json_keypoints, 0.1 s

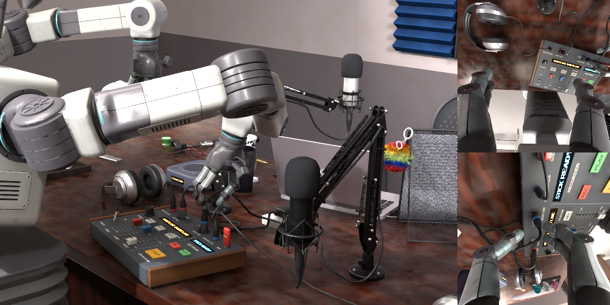R 567 -125 867, -12 30 -95, -98 8 15, 31, tips 0 -25 146, 12 23 147, -12 23 147. L 554 112 1042, 0 0 -100, 0 -100 0, 126, tips 0 75 145, 12 -74 147, -12 -74 147. Camera -519 -1402 1428, 64 72 -26, 75 -66 1
{"right": {"points": [581.4, -160.0, 980.9, 591.7, -126.6, 863.3, 541.6, -122.5, 871.1], "thumb": [0.0, -25.2, 145.8], "index": [11.5, 22.8, 146.7], "middle": [-11.5, 22.9, 147.1]}, "left": {"points": [553.8, 111.5, 1162.1, 553.6, 38.5, 1042.0, 553.6, 184.6, 1042.1], "thumb": [0.0, 75.1, 145.4], "index": [11.5, -74.0, 146.6], "middle": [-11.5, -74.0, 146.6]}}

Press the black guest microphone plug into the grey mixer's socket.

{"right": {"points": [595.0, -175.9, 1016.5, 604.4, -142.5, 899.1, 556.2, -138.6, 906.5], "thumb": [0.0, -23.7, 145.0], "index": [11.5, 22.7, 146.8], "middle": [-11.5, 23.4, 147.3]}, "left": {"points": [553.8, 111.5, 1162.1, 553.6, 38.6, 1042.1, 553.6, 184.7, 1042.2]}}
